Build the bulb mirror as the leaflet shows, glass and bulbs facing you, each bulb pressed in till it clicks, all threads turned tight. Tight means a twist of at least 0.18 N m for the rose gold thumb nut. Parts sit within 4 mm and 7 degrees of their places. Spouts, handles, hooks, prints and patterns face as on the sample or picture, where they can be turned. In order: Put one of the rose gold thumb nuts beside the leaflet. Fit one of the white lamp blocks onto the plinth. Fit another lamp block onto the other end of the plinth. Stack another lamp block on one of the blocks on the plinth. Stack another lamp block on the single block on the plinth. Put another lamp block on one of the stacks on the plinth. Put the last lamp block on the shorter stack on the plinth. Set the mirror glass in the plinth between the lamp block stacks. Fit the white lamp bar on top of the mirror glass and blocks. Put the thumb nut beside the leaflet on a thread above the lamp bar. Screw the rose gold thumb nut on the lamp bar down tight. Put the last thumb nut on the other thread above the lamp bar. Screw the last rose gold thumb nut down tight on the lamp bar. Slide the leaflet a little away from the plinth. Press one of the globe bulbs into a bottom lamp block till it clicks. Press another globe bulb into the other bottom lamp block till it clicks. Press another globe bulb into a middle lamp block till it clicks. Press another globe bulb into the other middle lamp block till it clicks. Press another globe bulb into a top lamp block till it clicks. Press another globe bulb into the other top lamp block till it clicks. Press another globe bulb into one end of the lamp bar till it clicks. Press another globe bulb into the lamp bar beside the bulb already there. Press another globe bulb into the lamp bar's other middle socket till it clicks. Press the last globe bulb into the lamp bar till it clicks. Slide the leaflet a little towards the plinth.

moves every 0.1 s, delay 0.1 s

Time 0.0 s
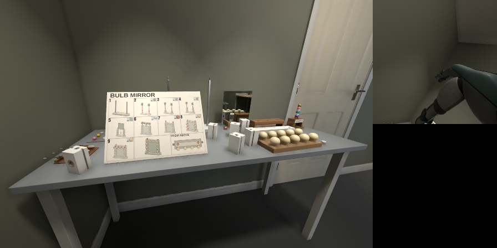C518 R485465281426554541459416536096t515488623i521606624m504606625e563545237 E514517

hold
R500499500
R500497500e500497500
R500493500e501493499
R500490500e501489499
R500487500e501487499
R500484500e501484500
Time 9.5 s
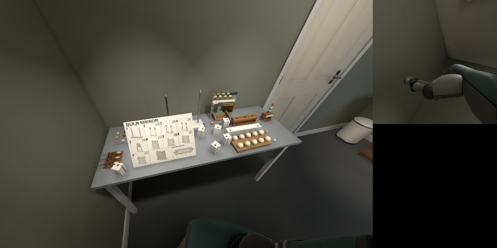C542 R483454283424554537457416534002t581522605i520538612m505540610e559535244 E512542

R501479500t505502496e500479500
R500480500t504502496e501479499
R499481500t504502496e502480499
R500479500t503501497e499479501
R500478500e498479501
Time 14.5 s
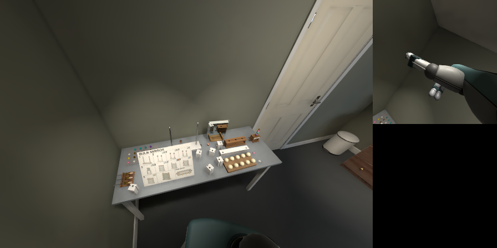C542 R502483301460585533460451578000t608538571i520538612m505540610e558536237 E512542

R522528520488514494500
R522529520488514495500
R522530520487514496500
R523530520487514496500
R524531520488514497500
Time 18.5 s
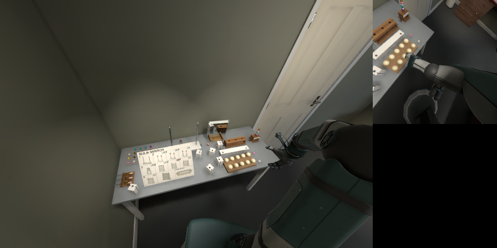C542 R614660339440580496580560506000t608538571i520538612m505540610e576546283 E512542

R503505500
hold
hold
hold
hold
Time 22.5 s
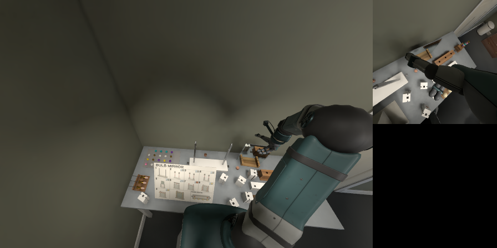C548 R600661355441580489578560515000t608538571i520538612m505540610e570546296 E504547

E409560
E437542
hold
hold
hold
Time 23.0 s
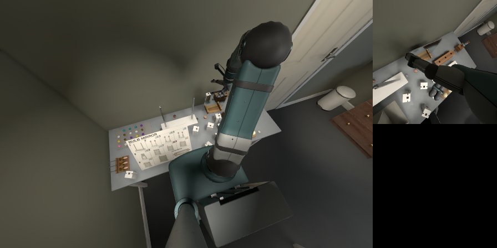C562 R547657387449580468567560543000t608538571i520538612m505540610e541542322 E483562

hold
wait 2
Rt496496507i501511506m500510506
Rt479482529i501548514m499549516
Rt455467545i501562512m499559515
Rt425458544i500548507m499552508
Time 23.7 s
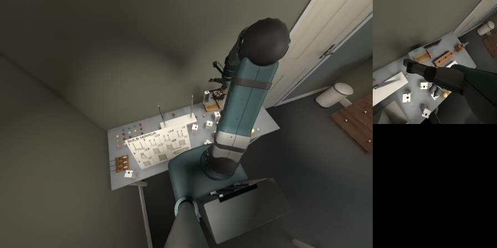C562 R546657388450580467567560544022t598528589i521565624m505566623e541542322 E482562

Rt427468526i500528498m500522501
Rt452482508i500510498m500511499
Rt477492499m500505499
Rt491497499
hold
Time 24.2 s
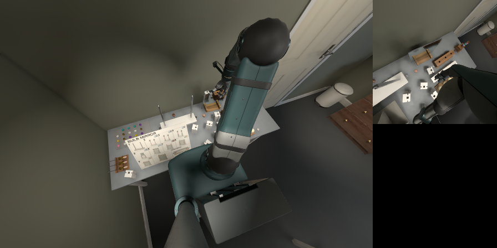C562 R546657388450580467567560544096t519489623i521605624m504605625e541542322 E482562

Ri500501500
Rt499506501i500497501m500496500
R498501502500499500500t500512501i500488501m500488500
R495504506501498500500t500513501i500488501m500488500
R490508512502497500500t500513500i500489499m500488500
R484512517502495500500t499512500i500491499m500488500
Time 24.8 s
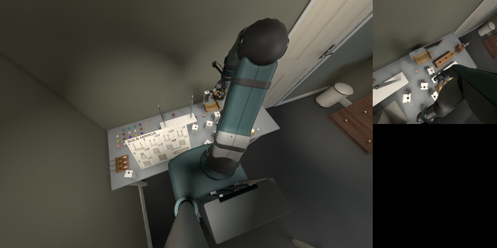C562 R545658389450580467566560545082t516498624i521594626m504596625e540542323 E482562

R477517523503493499500t499513500i500489500m500488500
R473521529504492499500t500514500i500487500m500488500
R469523532505491499500t500512500i500488500m500488500
R467524532506491499500t501501500i500499500m500499500
R465525530506491500500t501510498i500494499m500496499
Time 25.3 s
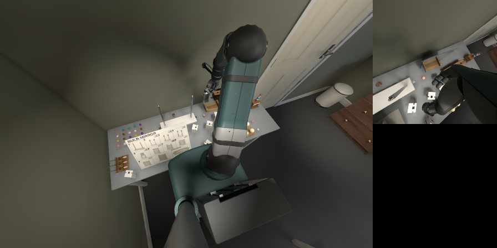C562 R531668404456583465559556558044t515518624i521576625m504577625e534553336 E482562

R464526528506491500500t500502500i500496500m500496500
R462527524507491500500t500510498i500491499m500495499
R460528518507491500500t499499501i500499501m500499501
R458529509507491500500t500505500i500497500m500499500
R457530503507490500500t500496501i500502501
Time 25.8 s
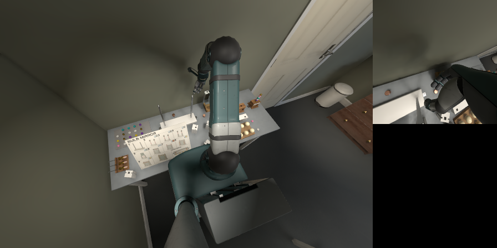C562 R514681416462586467549549572033t515525623i521571625m504574625e527562345 E482562

R457532498508490501500i500501500
R459533494509490501500m500499500
R461534492509490501500
R463536491510491502500
R468540491511493502500
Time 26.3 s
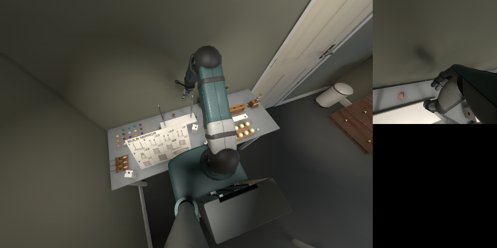C562 R492699415466590473534538586037t515521624i521572625m504573625e515572349 E482562

R474543491512494503500
R481546492513495504500
R485549492514497504500
R490550494514498504500
R493549496514498504500
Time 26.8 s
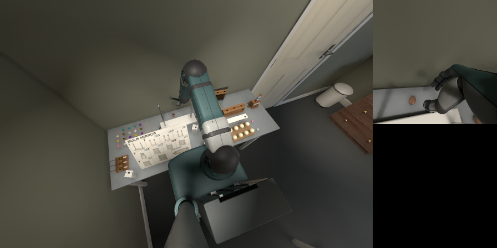C562 R479723411464593489522520596037t515521624i521573625m504573625e506589354 E482562

R495543497512499504500
R497535497510500504500
R499525498507500503500
R500516499505500502500
R500507499
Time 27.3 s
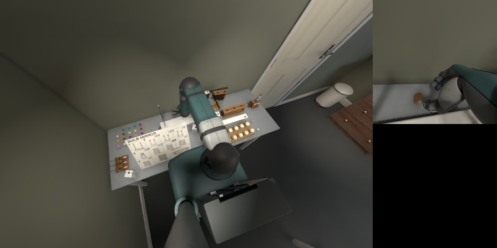C562 R476743410458591506519502598037t515521624i521573625m504573625e503611357 E482562

R501502499
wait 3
R500500500
hold
hold
R495501501500499500500
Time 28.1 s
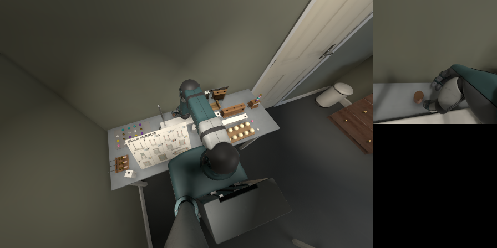C562 R476745410457590508519500598037t515521624i521573625m504573625e503614357 E482562

R490503501500498500500
R483506501500497500500
R479509502501496500500
R485512502
R493514500500499500500
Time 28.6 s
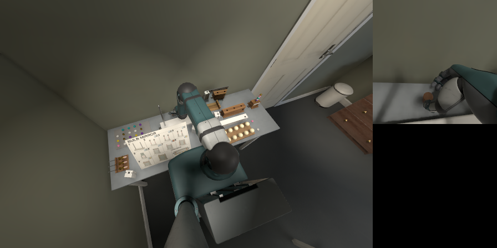C562 R468749411457590506514500599037t515521624i521573625m504573625e499619356 E482562

R498512500
R500509500
R500505500
hold
hold
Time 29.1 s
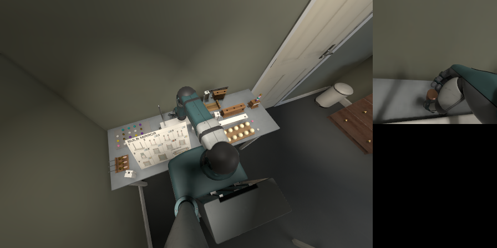C562 R467753411457590506514500599037t515521624i521573625m505572625e499623355 E482562

R500502499t500505500i500495500m500496501
hold
Rt500505500i500495500
Rt500504500i500495500m499495500
Rt500504500i500495500m499495500
Rt500504500i500495500m499495500
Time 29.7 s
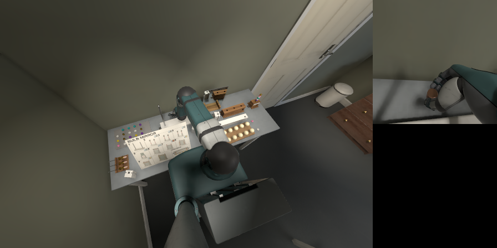C562 R468753411457590507514499599027t515526624i521567626m505570625e499623355 E482562

Rt500499500i500499500m500495500
Rm500495500
Rm500495500
Rt500505499i500496499m499500500
Rt501513497i500492498m500498499
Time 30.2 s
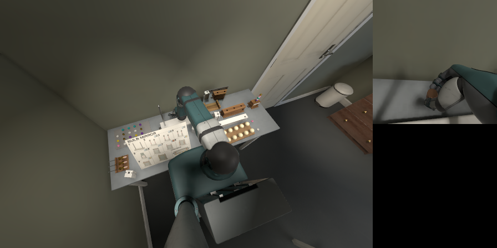C562 R468753411457590507514499599025t515525625i521565626m504565625e499623355 E482562

Rt501520494i500488496m500496498
Rt502521494i499487496m500494498
R500502499t502519494i499486495
Rt502518495
hold
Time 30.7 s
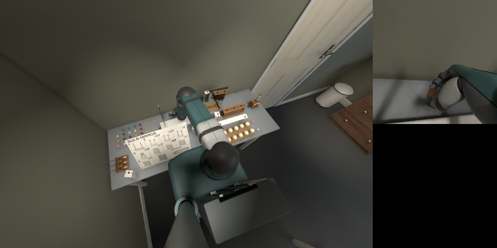C562 R467753411457590507514499599020t515529624i521563625m504565624e499623355 E482562

Ri499487496
hold
hold
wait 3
R500497498
R501491498
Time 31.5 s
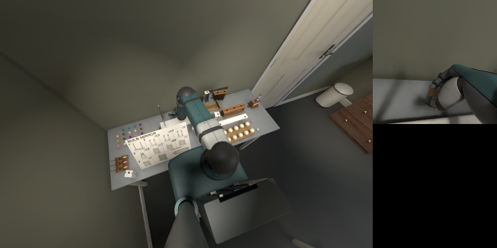C562 R468753411457590506514500599020t515529624i522563625m504565625e499622355 E482562

R500481500t502515496i499489497m501495499
R500475500t501512497i499490497m501496499
R500478500
R500485500
R500493500
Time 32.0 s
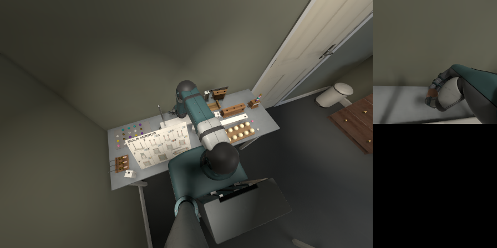C562 R468743411457590506514500599020t515528624i521563626m504565625e499614356 E482562

hold
hold
hold
R502497497499500499500
R506493494498500499500
R512487490497501499500
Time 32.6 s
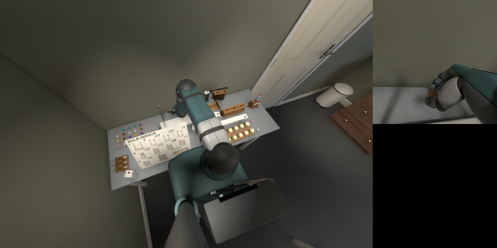C562 R468742410457590506514500599020t515528624i521563626m504565625e499611356 E482562

R517482485495502498500
R522477479494503498500t501514496
R526475474494503498500t501516495i499489496m500495498
R528476470495503498500t502518495i499487496
R528479467497503499500t502518494i499487495m500494497
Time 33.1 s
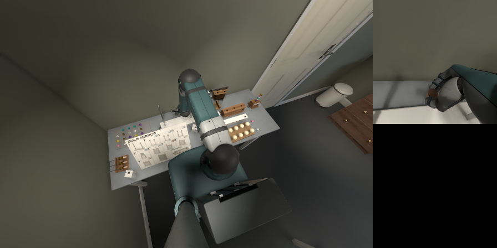C562 R480730399461592500519509598020t515529624i521563625m504565625e504593355 E482562

R528483465498504499500m500494498
R528486463499504500500
R527489462500504500500
R526493461501504500500
R526500459501504501500
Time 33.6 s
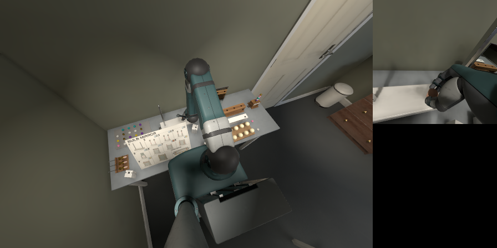C562 R493723382461592501525510596019t516529624i521562625m504564625e510585354 E482562

R525506457502505501500
R523511457503504501500
R522516457503504501500
R521520459503504501500t500515496i499489497m501496498
R520524462504504501500t500512497i499491497
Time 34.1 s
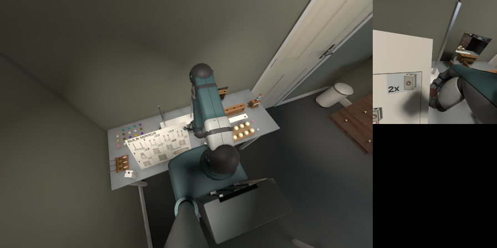C562 R506726359460591508533506594019t516529624i521562625m504564625e515596359 E482562

R517529469504504500500
R514532476503504500500i499491497m500496499
R509531486502503500500
R504528495
R501526499
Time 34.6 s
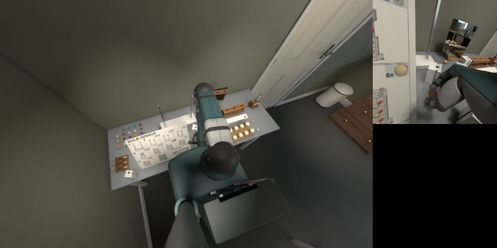C562 R514741345460590516539501592020t515528624i521562625m504564625e521624361 E482562

R501523500t501515496i499490497
R501516500t501514496i500491497
R500509500t500513497
R500505500
R500504501
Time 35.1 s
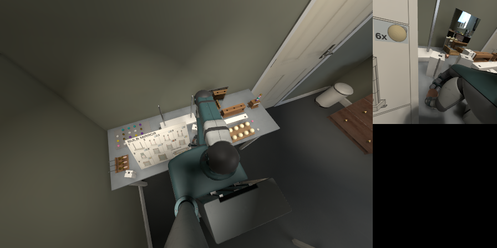C562 R515752345460590517540501592020t515528624i521562625m504564625e521633359 E482562

hold
hold
hold
Rt501507498i499496499m500498499
Rt500499500i500499500m500499500
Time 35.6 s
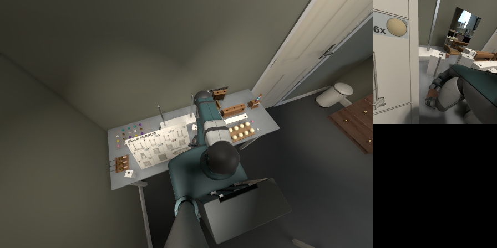C562 R515753345460590517540501592020t515528624i522562625m504564625e521634359 E482562

Rt500498500i500502500m500502500
Rt500496500i500504500m500505500
Rt500494500i500509500m500509500
Rt500494500i500509500
Rt500497500m500504500
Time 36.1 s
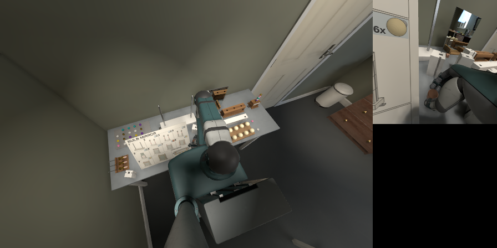C562 R515753345460590517540501592029t515524624i522567625m504569625e521634359 E482562

hold
hold
Ri499500500
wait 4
R500497500
R500492500
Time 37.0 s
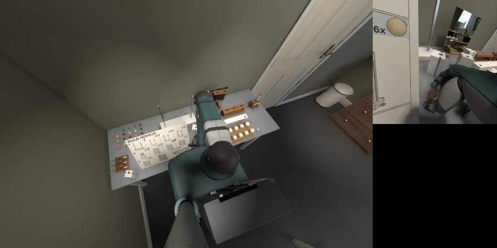C562 R515753345460590516540501592037t515521624i521573625m504573625e521634359 E482562

R500485500
R501479499
R505476496500502500500
R510477493500504501500
R514486489501506501500
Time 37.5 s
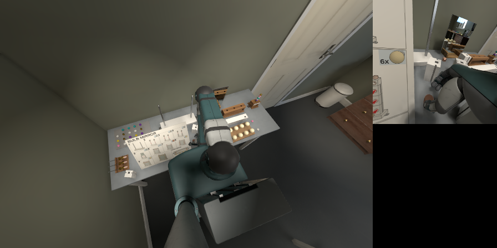C562 R516743344461590517541500591037t515521624i521573625m504573625e522627360 E482562

R517495487500507500500
R514499490500506500500
R509500494500504500500
R504500497500502500500
R501500499
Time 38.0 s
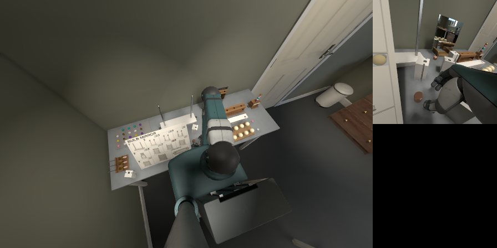C562 R523740339463590521550500586037t515521624i521573625m504573625e531628361 E482562

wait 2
Rt509498500i500493500m500493500
Rt513498500i501491500m500489499
Rt512498500i501484496m501485494
Rt511499499i500484495m501485493
Rt510499499i499485494m501486492
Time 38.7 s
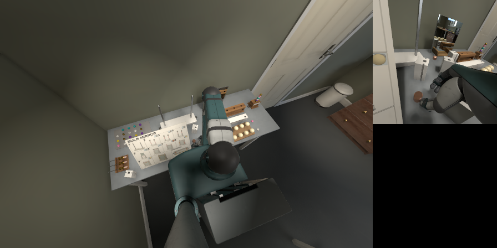C562 R523740339463590521550500586027t527519624i522560623m504560622e531628361 E482562

Rt510499499i499486493m501487492
Rt509499499i499486492m500488492
Rt508500499i499489493m500490494
Rt508500499
Rt507501498
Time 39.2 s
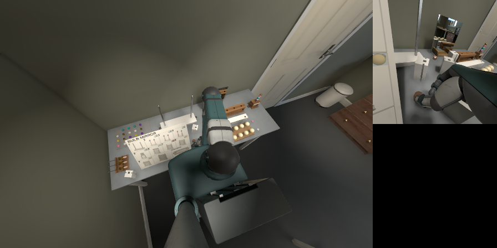C562 R523740339463590521550500586009t540517623i520541614m505543611e531628361 E482562

Rt507501498
Rt507501498
Rt507500498
R501499501500499499500t507500498
R502499503499498497500t507500498
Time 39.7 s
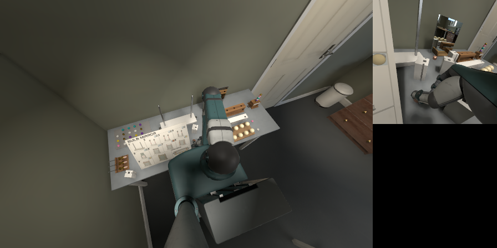C562 R523740339463590521550500586006t551518620i520538612m505540610e531628361 E482562

R504498505498496495500t507500497
R505496507497494492500t507501497
R507494510496491490500t507501497
R508493512496489488500t506501497
R508493513495487487500t506501497
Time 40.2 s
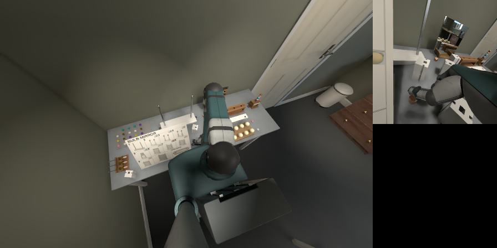C562 R526739342471595514542499591005t562519616i520538612m505540610e534621362 E482562

R507493513495486488500t506501497
R505492513495486488500t506501497
R504493513495485489500t506501497
R504493514496485489500t506501496
R503493514496485489500t506501496
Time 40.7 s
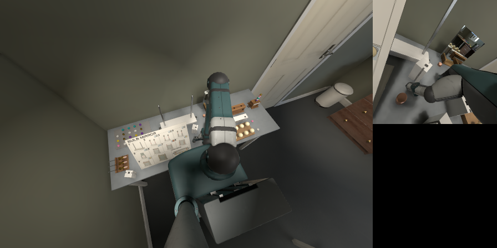C562 R530735348491600501517500599004t571520612i520538612m505540610e535606361 E482562

R502493514496484490500t506501496
R501493513495484490500t506501496
R500493513496484491500t506502496
R499494514496484491500t506502496
R498495514496484491500t505502496
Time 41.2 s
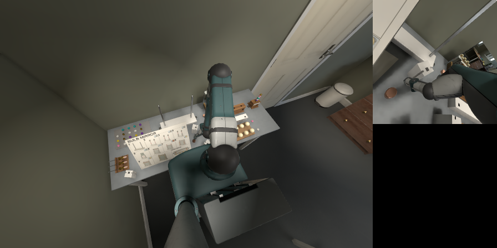C562 R531731356513599494485508599001t581522605i520538612m505540610e533592359 E482562

R498495513496484491500t505502496
R497495513496484492500t505502496
R496495513496483492500t504502496
R495495513497483492500t503501497
R495496512497483492500t503501497
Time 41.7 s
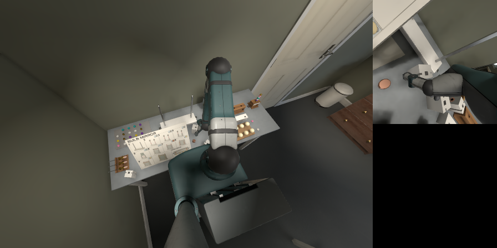C562 R531729362529595493460518590000t588525600i520538612m505540610e530586357 E482562

R494496512496483493500
R493496511496483493500t503501497
R492497511497483493500t504502496
R492498510497482493500t505502494
R492497510497482493500t506503493
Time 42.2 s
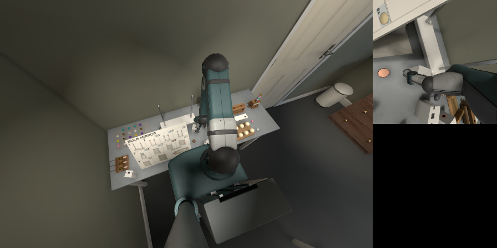C562 R528727369544590499438531572000t592527595i520538612m505540610e526581356 E482562

R491497510497483494500t506503493
R490498509497483494500t505503493
R490499508497482494500t505503493
R490499507497482494500t505504492
R490499506497482494500t506505489
